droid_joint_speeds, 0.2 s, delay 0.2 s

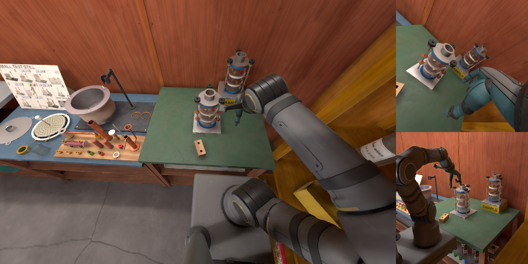R joints -35 -41 -13 130 -29 59 36, 333 42 293, 0 0 -100, 100 -9 0, 45, tips 13 0 104, 13 79 105, 6 36 62. Torso joints 507. Base. Camera 8 163 666, 54 3 -84, 6 -100 0

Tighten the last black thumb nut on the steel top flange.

done
